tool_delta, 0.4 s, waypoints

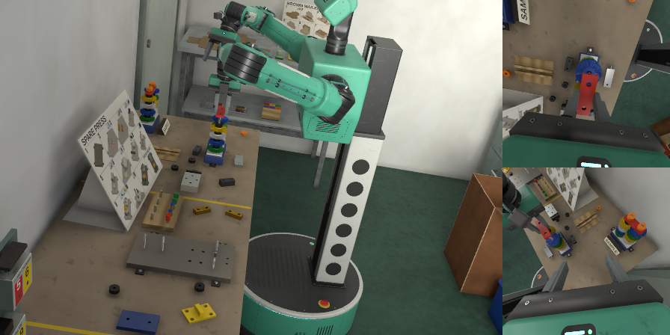R -39 669 2147, -28 82 -51, -87 0 48, 73. L 11 776 1926, 0 100 -1, 100 0 -6, 27. Base. Camera 1771, 7 46 89, 99 -15 0

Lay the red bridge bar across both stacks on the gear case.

R500500500 L511500519500500500474 B500500500
